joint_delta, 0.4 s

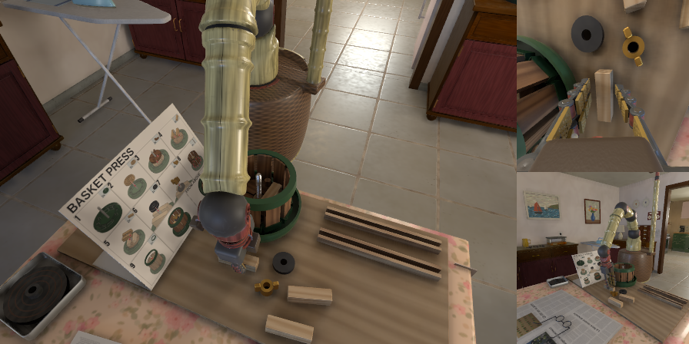R joints -28 38 32 71 5 54 -80, 547 291 842, -25 -6 -97, 94 23 -26, 42. Torso joints 264. Base. Camera 852 516 1519, -60 -36 -71, -52 86 0

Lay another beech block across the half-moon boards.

R500507503498501491500500 B500500500
